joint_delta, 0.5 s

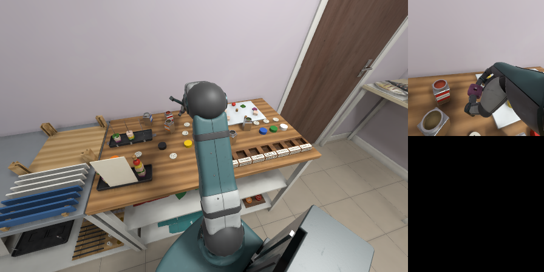R joints 29 30 96 5 45, 666 -299 977, 48 22 -85, 45 -89 2, 16, tips 18 25 106, 17 68 108, 6 44 66. Torso joints 565. Base. Head -42 44. Camera 1 118 1521, 54 -48 -69, -67 -74 0

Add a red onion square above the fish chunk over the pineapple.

R389486487527503497t500501499i501496499m500500501 B500500500
